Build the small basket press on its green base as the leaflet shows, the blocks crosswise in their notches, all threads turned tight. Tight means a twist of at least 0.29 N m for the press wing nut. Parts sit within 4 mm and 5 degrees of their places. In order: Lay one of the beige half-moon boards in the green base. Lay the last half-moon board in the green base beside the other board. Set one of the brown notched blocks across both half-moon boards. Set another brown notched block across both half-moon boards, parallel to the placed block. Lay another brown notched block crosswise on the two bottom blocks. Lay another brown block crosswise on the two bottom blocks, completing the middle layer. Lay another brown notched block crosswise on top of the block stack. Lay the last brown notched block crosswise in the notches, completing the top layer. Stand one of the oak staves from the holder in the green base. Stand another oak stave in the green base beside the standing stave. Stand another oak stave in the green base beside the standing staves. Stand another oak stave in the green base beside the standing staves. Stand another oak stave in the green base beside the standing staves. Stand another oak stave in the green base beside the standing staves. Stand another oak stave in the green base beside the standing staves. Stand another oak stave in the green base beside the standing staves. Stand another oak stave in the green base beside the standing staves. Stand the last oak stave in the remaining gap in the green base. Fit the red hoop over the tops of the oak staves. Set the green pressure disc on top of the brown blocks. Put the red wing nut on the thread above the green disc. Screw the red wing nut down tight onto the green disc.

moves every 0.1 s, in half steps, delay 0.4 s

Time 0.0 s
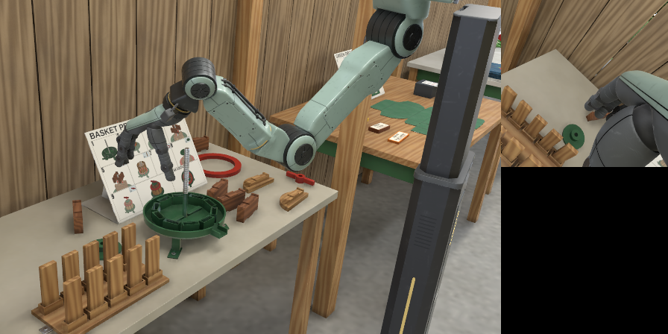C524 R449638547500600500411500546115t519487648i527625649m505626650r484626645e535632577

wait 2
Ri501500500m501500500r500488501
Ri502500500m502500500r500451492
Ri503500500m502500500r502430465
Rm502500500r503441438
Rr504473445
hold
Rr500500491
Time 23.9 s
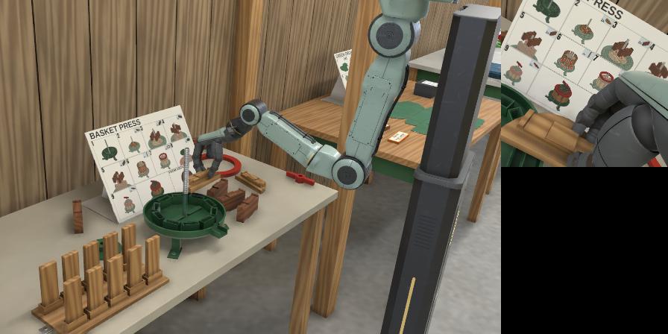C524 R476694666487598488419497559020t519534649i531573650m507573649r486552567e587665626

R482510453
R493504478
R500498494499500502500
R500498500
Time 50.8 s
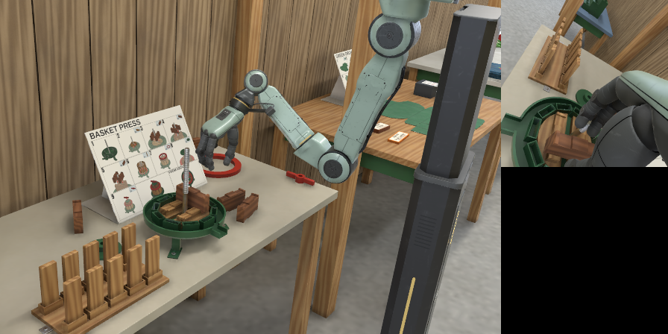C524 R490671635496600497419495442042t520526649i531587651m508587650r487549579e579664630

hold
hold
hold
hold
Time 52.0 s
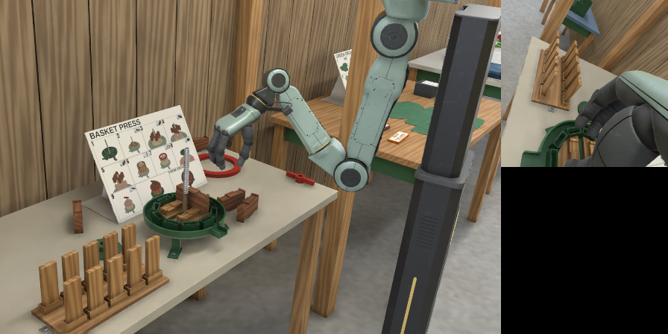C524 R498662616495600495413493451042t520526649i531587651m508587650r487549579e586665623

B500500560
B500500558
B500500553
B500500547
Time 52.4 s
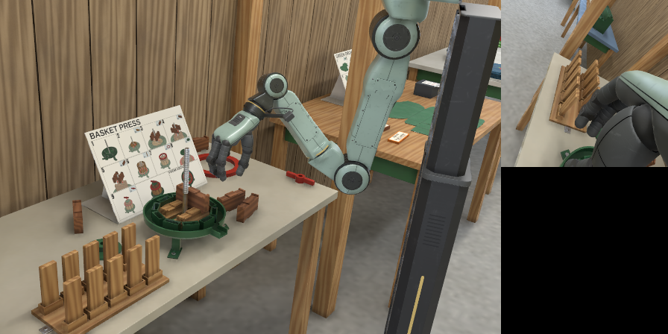C524 R499662597496600494421493439042t520526649i531587651m508587650r487549579e585665618

B500500538
B500500528
B500500517
B501500506
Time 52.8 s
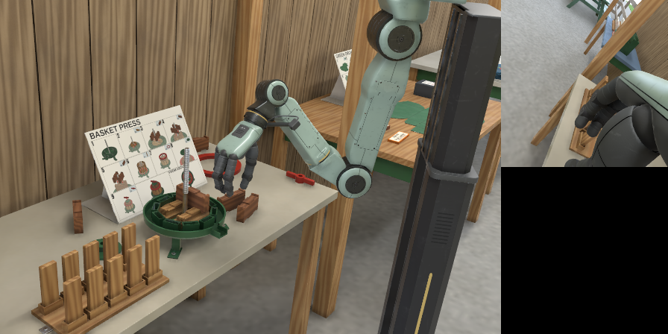C524 R503662577497600494433493426042t520526649i531587651m508587650r487549579e584665612

B507500500
R499500502 B517500499
B527500499
B536500499
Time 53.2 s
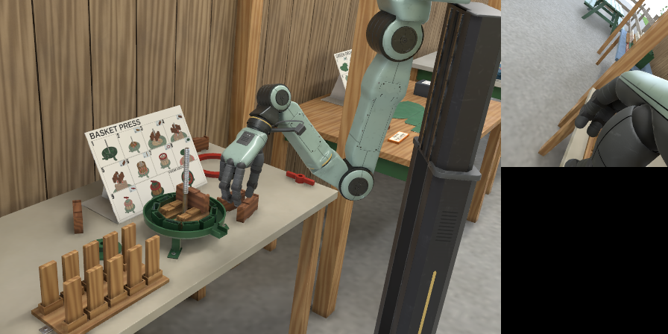C524 R507662567497600494440493420042t520526649i531587651m508587650r487549579e584665609

B545500500
B551500500
B554500500
B556500501
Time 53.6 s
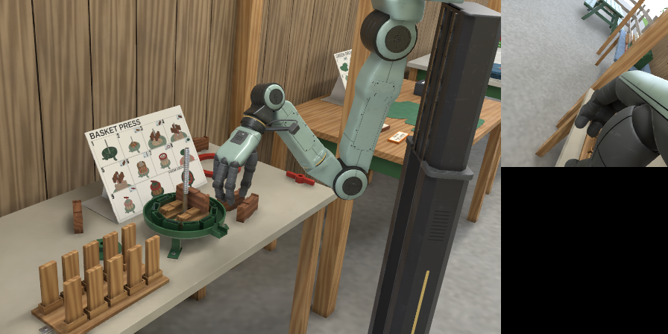C524 R501662567497600493440493420042t520526649i531587651m508587650r487549579e578665610

B557500501
B556500500
B552500500
B546500500
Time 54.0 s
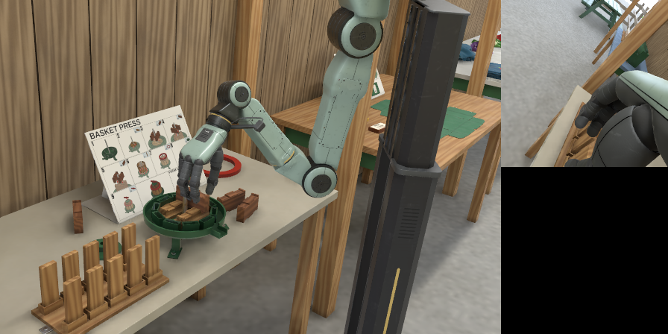C524 R478662567497600493440493420042t520526649i531587651m508587650r487549579e556665610

B539500500
B530500500
B520500500
B510500500
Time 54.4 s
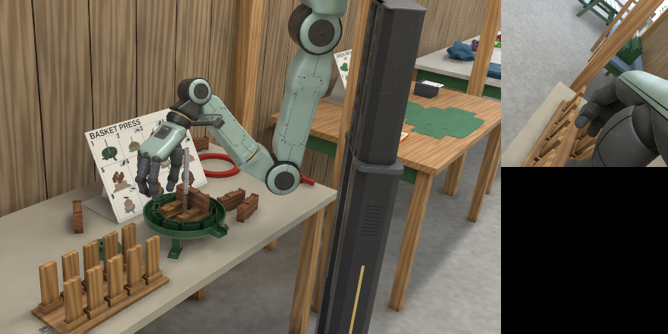C524 R453662567497600493440493420042t520526649i531587651m508587650r487549579e531665610

B502500498
B499500491
B499500482
B500500473
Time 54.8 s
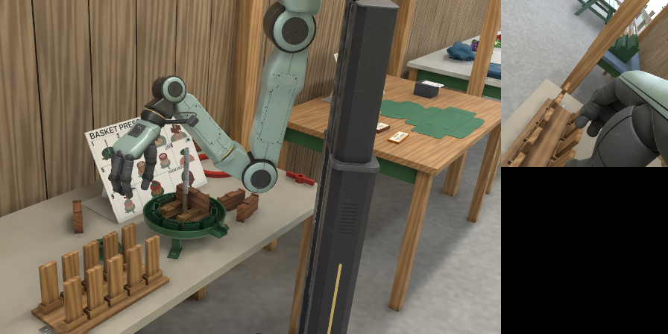C524 R439662568498600493440493420042t520526649i531587651m508587650r487549579e517665611

R496500502 B500500465
R497500503 B500500458
B500500452
B500500446
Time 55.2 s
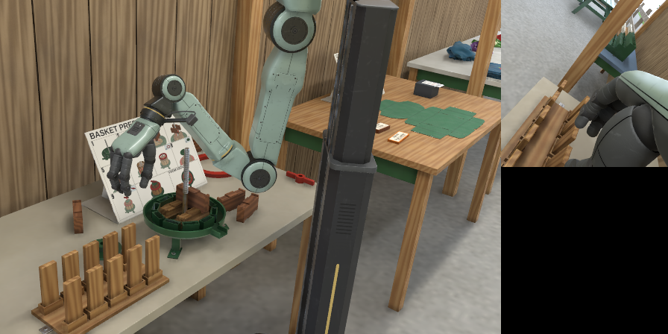C524 R438662572497600494438493422042t520526649i531587651m508587650r487549579e517665612

B500500442
B500500439
B500500436
R502500501 B500500435
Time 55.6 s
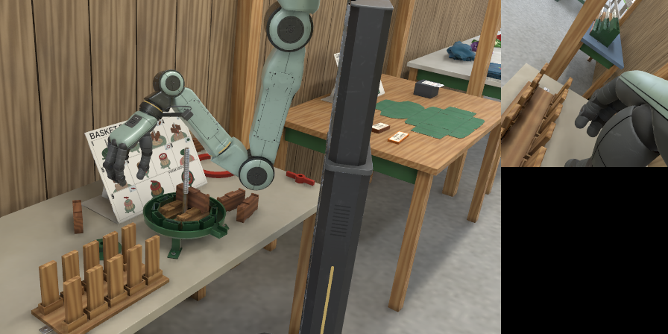C524 R433662585496600494429493430042t520526649i531587651m508587650r487549579e517665616

B500500435
B500500437
B500500439
B500500442
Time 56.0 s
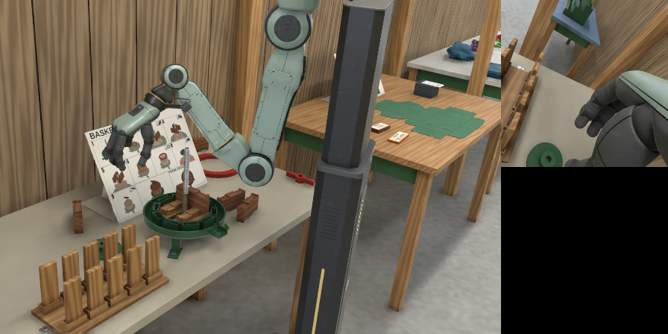C524 R430662607495600495417493445042t520526649i531587651m508587650r487549579e518665621

B500500447
B500500453
B500500459
R498500499 B500500466
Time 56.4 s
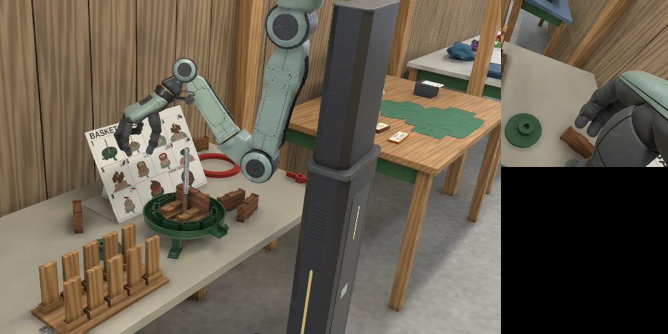C524 R432662631494600496408493462042t520526649i531587651m508587650r487549579e520665627

B500500474
B500500482
R500500497 B500500490
hold
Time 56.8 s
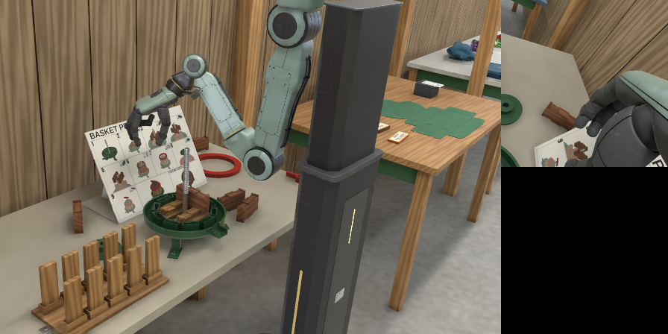C524 R436662648494600496403493476042t520526649i531587651m508587650r487549579e523665631

hold
hold
R513504525500508500500 B500500500
R528510553500516503500
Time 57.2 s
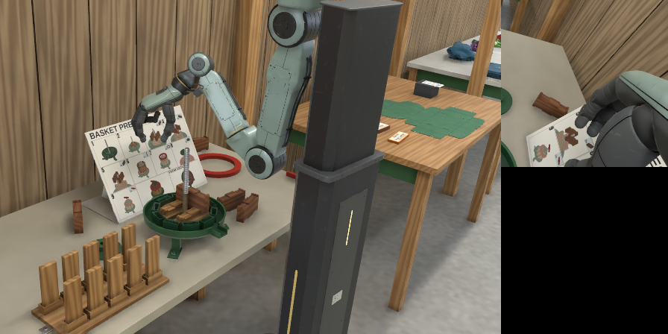C524 R438662654493600497402493482042t520526649i531587651m508587650r487549579e524665633

R543514579499524504500
R553516598500528503500
R556518604503528503500
R554518605503526503500
